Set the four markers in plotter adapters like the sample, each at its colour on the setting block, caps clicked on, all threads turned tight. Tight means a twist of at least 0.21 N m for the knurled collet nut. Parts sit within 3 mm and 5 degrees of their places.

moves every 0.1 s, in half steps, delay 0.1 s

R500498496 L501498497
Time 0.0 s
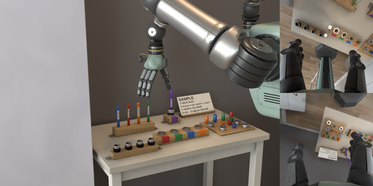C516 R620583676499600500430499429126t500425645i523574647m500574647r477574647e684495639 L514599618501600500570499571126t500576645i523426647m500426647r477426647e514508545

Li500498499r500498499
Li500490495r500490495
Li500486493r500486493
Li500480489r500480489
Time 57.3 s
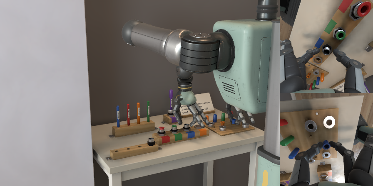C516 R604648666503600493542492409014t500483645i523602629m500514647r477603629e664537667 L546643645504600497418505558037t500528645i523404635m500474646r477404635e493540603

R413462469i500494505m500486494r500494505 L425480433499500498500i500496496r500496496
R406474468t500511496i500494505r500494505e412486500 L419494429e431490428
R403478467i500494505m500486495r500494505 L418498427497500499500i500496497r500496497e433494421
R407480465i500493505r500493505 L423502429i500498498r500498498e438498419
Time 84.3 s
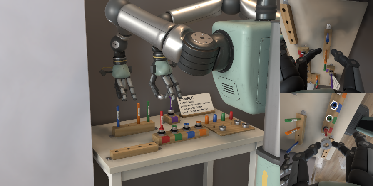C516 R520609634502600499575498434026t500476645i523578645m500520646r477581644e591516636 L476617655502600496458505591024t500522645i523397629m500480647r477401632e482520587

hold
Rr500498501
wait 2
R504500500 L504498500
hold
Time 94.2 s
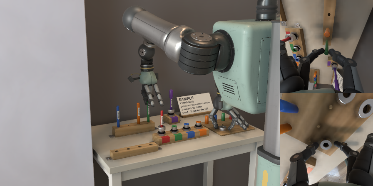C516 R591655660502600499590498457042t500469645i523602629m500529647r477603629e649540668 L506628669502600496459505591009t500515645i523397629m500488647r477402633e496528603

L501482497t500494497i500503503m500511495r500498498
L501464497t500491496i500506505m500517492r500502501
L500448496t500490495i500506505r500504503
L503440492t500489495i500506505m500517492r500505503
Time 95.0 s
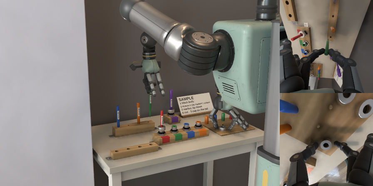C516 R591655660502600499590498457042t500469645i523602629m500529647r477603629e649540668 L509612664502600496459504591006t500513644i523407637m500490647r477413641e493517596

L569486428i500507504
L573496435i500507504
L567502446i500507504
L555506455
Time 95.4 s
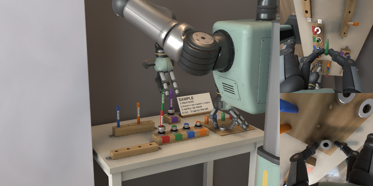C516 R591655660502600499590498457042t500469645i523602629m500529647r477603629e649540668 L526609647501600496459504591006t500513644i523417643m500490647r477411640e488514590

L539504468i500504502
L525502477
L512500487
L504500494
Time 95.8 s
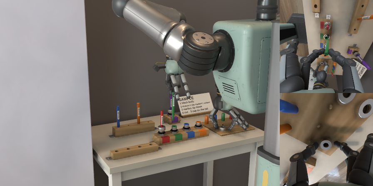C516 R591655660502600499590498457042t500469645i523602629m500529647r477603629e649540668 L533610641501600496459504591006t500513644i523421645m500490647r477411640e488514590

hold
hold
hold
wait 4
L501514497
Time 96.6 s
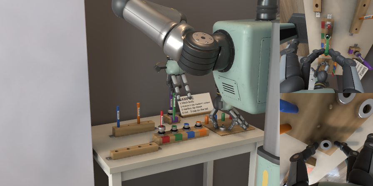C516 R591655660502600499590498457042t500469645i523602629m500529647r477603629e649540668 L534610641502600496459505591006t500513644i523421645m500490647r477411640e488514590

L501530497497500499500e505514513
L501534497
L501532497
L501530497
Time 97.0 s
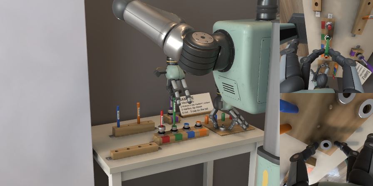C516 R591655660502600499590498457042t500469645i523602629m500529647r477603629e649540668 L534616640502600494459506591006t500513644i523421645m500490647r477411640e488517592

R501498497 L501530497
L501534497
L501538497
L501532497
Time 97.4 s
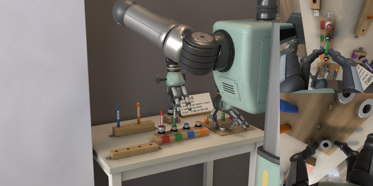C516 R591655660502600499590498457042t500469645i523602629m500529647r477603629e649540668 L534624640502600494459506591006t500513644i523421645m500490647r477411640e488521594

L500522500
L501510497
hold
hold
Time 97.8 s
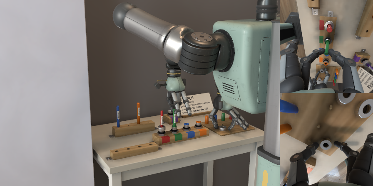C516 R591655660502600499590498457042t500469645i523602629m500529647r477603629e649540668 L534628641502600494459506591006t500513644i523421645m500490647r477411640e488525595

L499498498
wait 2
Rt500503500m500497500 Lt500495498m500509496
Rt500505500m500495500 L501498497500502500500t500501500m500501500
Lm500499500
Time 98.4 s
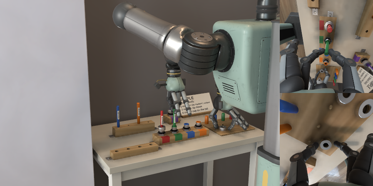C516 R591655660502600499590498457040t500470645i523602629m500527647r477603629e649540668 L534628641502600494459506591007t500514644i523421645m500489647r477411640e488525595

Rt500505500m500495500
Rt500505500m500495500 Lt500501500m500499500
Rt500505500m500495500
Rt500501500m500499500 Lt500505500i500498499m500495500r500499499
